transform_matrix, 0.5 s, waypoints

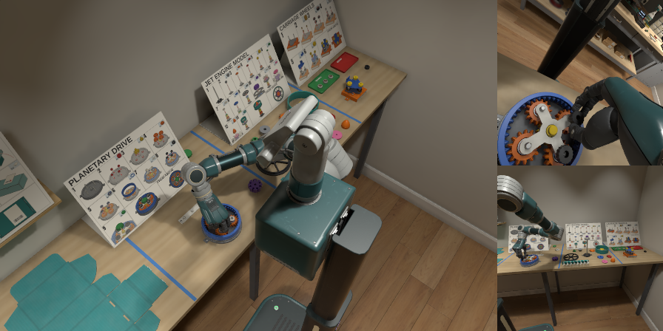R 344 -28 76, 0 0 -100, -96 28 0, 17, tips 16 31 123, 24 63 125, 6 63 124, -10 42 56, -22 42 51. Base. Camera -150 525 1351, 34 -51 -79, -83 -56 0
matrix: -0.277 -0.961 0.001 0.344 -0.961 0.277 -0.001 -0.028 0.001 -0.001 -1.000 0.076; gripper: 0.017; thumb: 0.016 0.031 0.123; index: 0.024 0.063 0.125; middle: 0.006 0.063 0.124; ring: -0.010 0.042 0.056; little: -0.022 0.042 0.051
base: 0.000 0.000 0.000

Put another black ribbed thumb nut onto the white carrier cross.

matrix: -0.278 -0.960 -0.012 0.342 -0.960 0.278 0.034 -0.029 -0.030 0.021 -0.999 0.072; gripper: 0.003; thumb: 0.016 0.044 0.119; index: 0.023 0.056 0.123; middle: 0.006 0.057 0.122; ring: -0.011 0.041 0.057
